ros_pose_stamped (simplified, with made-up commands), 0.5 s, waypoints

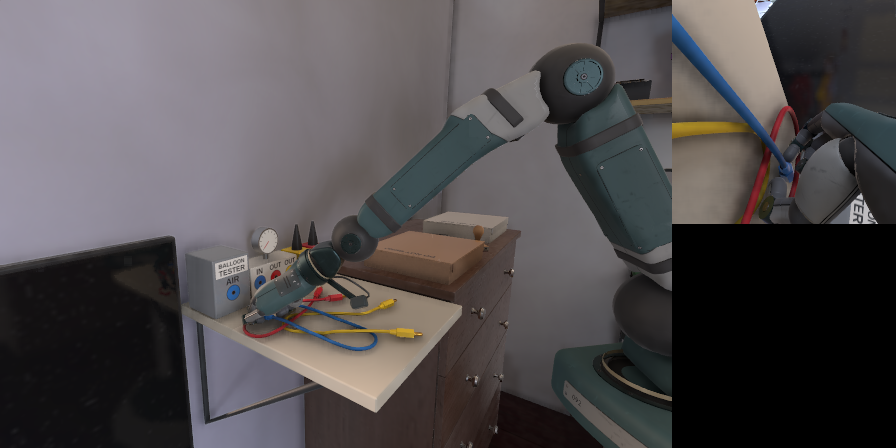R 606 -256 4, 21 -66 -72, 93 37 -7, 11, tips 17 28 106, 18 65 108, 6 44 75. Base. Camera 586 353 298, -17 -97 -19, -98 17 0
pose: {position: {x: 0.6059, y: -0.2560, z: 0.0042}, orientation: {x: 0.508, y: 0.775, z: -0.238, w: 0.292}}
gripper: {position: 0.0112}
thumb: {thumb_x: 0.0172, thumb_y: 0.0285, thumb_z: 0.1065}
index: {index_x: 0.0175, index_y: 0.0654, index_z: 0.1082}
middle: {middle_x: 0.0062, middle_y: 0.0439, middle_z: 0.0745}
base: {forward: 0.0000, left: 0.0000, turn_left: 0.000}

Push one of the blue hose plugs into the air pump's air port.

pose: {position: {x: 0.6073, y: -0.2578, z: 0.0034}, orientation: {x: 0.509, y: 0.774, z: -0.238, w: 0.292}}
gripper: {position: 0.0064}
thumb: {thumb_x: 0.0172, thumb_y: 0.0335, thumb_z: 0.1065}
index: {index_x: 0.0176, index_y: 0.0604, index_z: 0.1079}
middle: {middle_x: 0.0062, middle_y: 0.0440, middle_z: 0.0746}
base: {forward: 0.0003, left: 0.0000, turn_left: 0.001}
